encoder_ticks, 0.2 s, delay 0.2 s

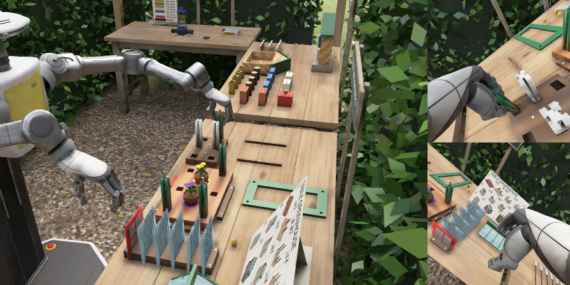R joints 50 103 -42 127 79 -60 48, 563 -440 301, 0 0 -100, 100 1 0, 68, tips 12 9 134, 25 93 136, 6 93 136, -11 93 132. L joints 54 67 -55 93 61 -55 36, 747 400 128, 0 0 -100, -99 11 0, 22, tips 15 -30 135, 25 -68 136, 7 -68 136, -11 -64 132. Torso joints 673. Base. Camera 976 -1226 926, -14 86 -48, 99 15 -1
2616,3219,1568,3488,2942,1370,2596,68,12,9,134,25,93,136,6,93,136,-11,93,132,2660,2811,1423,3103,2744,1427,2454,22,15,-30,135,25,-68,136,7,-68,136,-11,-64,132,673,0,0,2048

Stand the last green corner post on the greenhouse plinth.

2616,3219,1568,3489,2942,1370,2596,68,12,9,134,25,93,136,6,93,136,-11,93,131,2663,2813,1424,3105,2747,1423,2455,4,17,-49,129,24,-57,132,6,-65,133,-11,-64,131,673,0,0,2048
